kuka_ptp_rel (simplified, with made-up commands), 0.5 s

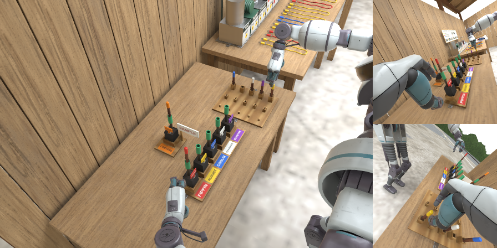R joints 44 72 -33 87 111 -83 -90, 553 -529 149, 0 0 -100, -5 100 0, 19, tips 21 30 153, 22 86 155, 9 54 92. L joints 6 84 -15 116 160 -25 -85, 540 319 214, 22 -52 -83, -59 60 -54, 68, tips 21 -14 153, 30 -102 155, 6 -102 155. Torso joints 521. Base. Camera 150 735 1242, 42 -52 -74, -82 -57 -7

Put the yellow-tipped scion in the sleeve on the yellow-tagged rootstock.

R: PTP_REL {A1 -1.23, A2 -1.42, A3 -0.44, A4 -1.44, A5 -1.11, A6 1.24, A7 -1.54}
R: GRIP(9.7)
R: SET_thumb({thumb_x 0.3, thumb_y 3.6, thumb_z 0.0})
R: SET_index({index_x 1.1, index_y -6.4, index_z 0.1})
L: PTP_REL {A1 -0.21, A2 0.05, A3 0.16, A4 -0.01, A5 0.20, A6 -0.02, A7 -0.19}
L: GRIP(68.5)
